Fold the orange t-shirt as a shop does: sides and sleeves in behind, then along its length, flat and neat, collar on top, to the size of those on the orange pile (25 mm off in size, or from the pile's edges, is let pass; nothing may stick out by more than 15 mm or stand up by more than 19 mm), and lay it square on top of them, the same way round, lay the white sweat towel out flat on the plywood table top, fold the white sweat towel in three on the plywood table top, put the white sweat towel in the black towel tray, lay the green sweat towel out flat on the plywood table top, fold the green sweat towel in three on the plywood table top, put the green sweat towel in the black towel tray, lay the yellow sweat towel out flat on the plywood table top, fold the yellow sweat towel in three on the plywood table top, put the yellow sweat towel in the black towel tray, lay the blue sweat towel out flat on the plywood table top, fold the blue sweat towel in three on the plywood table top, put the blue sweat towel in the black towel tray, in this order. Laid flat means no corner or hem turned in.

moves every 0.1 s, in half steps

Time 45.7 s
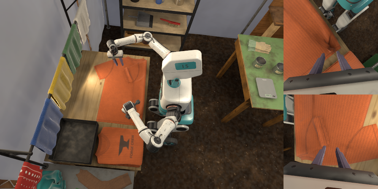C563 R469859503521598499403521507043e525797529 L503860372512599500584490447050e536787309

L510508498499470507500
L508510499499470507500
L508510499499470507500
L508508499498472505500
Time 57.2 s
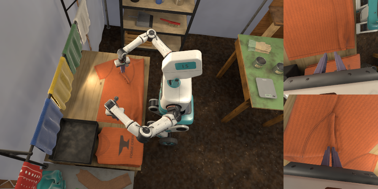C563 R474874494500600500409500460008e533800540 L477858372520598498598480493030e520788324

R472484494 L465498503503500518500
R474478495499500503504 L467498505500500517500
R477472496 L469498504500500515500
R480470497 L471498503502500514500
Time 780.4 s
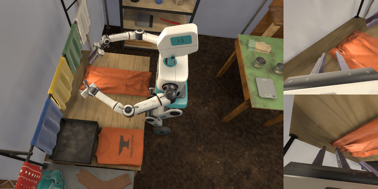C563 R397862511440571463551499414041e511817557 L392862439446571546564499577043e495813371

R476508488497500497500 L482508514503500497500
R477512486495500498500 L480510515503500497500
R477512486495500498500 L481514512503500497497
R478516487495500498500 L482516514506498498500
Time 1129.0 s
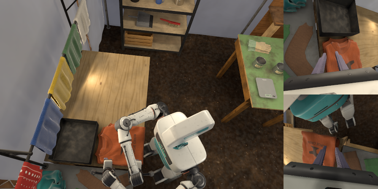C563 R512839287502593538495538408038e488767333 L458840289478588541505459591039e533794218

R499482507489500500500 L504480500487500501500
R498484505489502500500 L504484500489500500500
R500490504 L502488499
R501496502
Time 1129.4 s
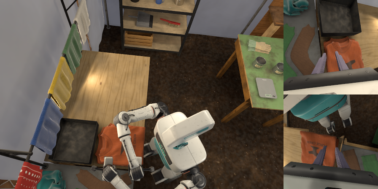C563 R511835288502595531494531405038e486764338 L459837289478591534505466594039e532790220

hold
hold
hold
B500500494
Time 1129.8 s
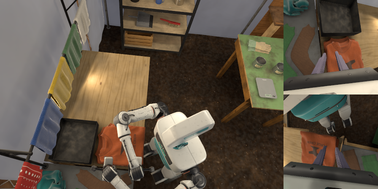C563 R511835288502595531494531405038e487764338 L459836289478591535505466594039e532790220

B500500482
B500500467
R499500503 L500500504 B500500453
B500500442
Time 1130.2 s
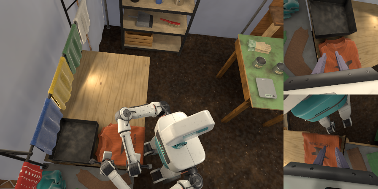C563 R509835295505595531485531406038e489764347 L456836300481591537514466593039e523790225

L499500503 B500500435
B500500430
B500500428
L500500500500502500500 B500500430
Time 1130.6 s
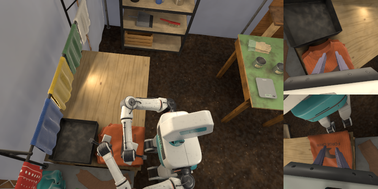C563 R505835311511595529466531411038e496764366 L455836327489591539533466588039e504790240

B500500435
R500500500 L500500500500500500500 B500500444
B500500455
L499500498 B500500468
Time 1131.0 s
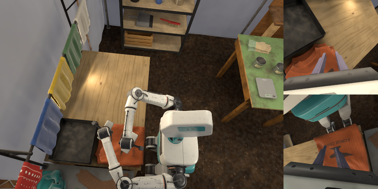C563 R505835325516595527451531418038e505764381 L458837350497591540548466581039e492790256

B500500483
R499500498 L499500496
hold
hold
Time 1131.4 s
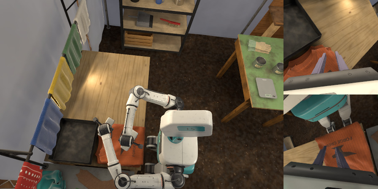C563 R505835327517595526449531420038e507764383 L459837353498591541550466579039e490790258

R500500500
hold
hold
R498500512496496501500 L500498496498496501500
R495500524491490504500 L498498490498490501500
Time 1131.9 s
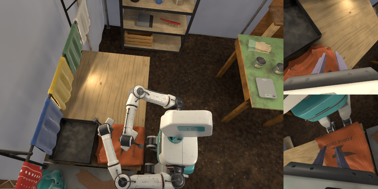C563 R505835328516595526450530419038e507764384 L459836352497591540550466580039e490790258

R491500532487488505500 L497496488496486501500
R491500532486486503500 L497496486496486501500
R490500534486486503500 L498496484496486501500
R487500538486484503500 L498496484496484501500
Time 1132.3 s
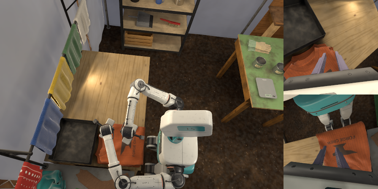C563 R503835335511598517458520412038e508765397 L458836350492592538541469586039e490788255

R484502541485482506500 L498494484494482502500
R485502543483482507500 L498494484494482500500
R483502544483482505500 L497494482494482500500
R479502543483480505500 L496496480494480502500
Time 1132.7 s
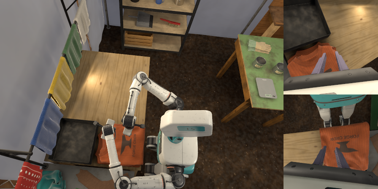C563 R499836344505600505470507405038e512769414 L458834346486594532529473592039e491784254

R477502544481480506500 L495496478494478502500
R477502544480480508500 L495494478494478502500
R475502545481478507500 L496494480494478502500
R474502543481478506500e543530563 L496496480494480502500
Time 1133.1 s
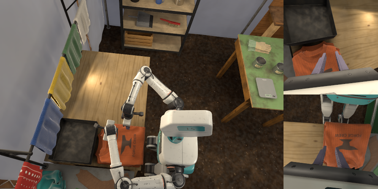C563 R494836353500600491485491401038e520777430 L457833341480594526514477596039e492781253

R472504542478484505500 L496496480494484500500
R471506540475492503503 L496494480494490500500
R468510539474496504500 L497494482494496500500
R467514537474498504500 L496496480494500500500
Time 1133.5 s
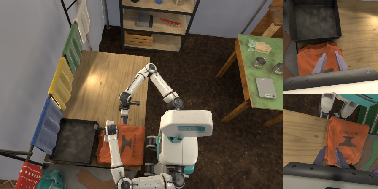C563 R487837362499596472494472404038e530785442 L456832337477595520506481598039e493779252

R467518537475500502500 L494496481494500500500
R466520533475502502500 L495496483494500500500
R465522531475500502500 L495496483494500500500
R464524529477500501500 L495496483494500500500
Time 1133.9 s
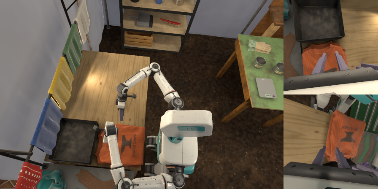C563 R480842370497589454495454411041e538794449 L455831333477596516506486599039e493778251

R467524526479500502500 L496496484496500500500
R469522525479500502503 L497498486496500500500
R469522524482500503500 L497498486496500500500
R470522521484502502500 L497498488496500500500
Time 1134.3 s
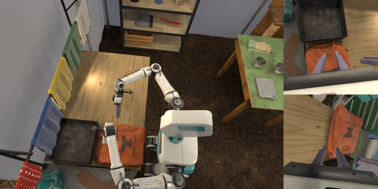C563 R473847375497580441495441420044e541799451 L454831330477596512506489599039e493777251

R473520518486502502500 L497498488496500501500
R478516515487500501500 L498498490496500501500
R488510507492500501500
hold
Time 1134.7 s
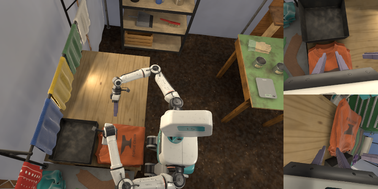C563 R468850378496574433495433426044e541802451 L454830328476597510506491599039e494776251

R500500500
hold
R499498498 L499500498
R498492490503494503500 L498500490502500499500
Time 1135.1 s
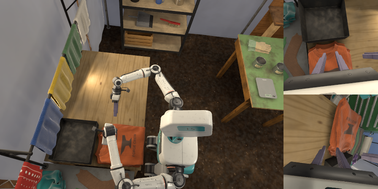C563 R468850378496575433496433426044e541802451 L454830328476597510506491599039e494776251

R499486481506490504500e484484493 L499500481504500499503
R498482475507488506500 L498500475506500500500
R498482473507486508500 L497500471506500500500
R497482471508486510500 L499500470506500500500
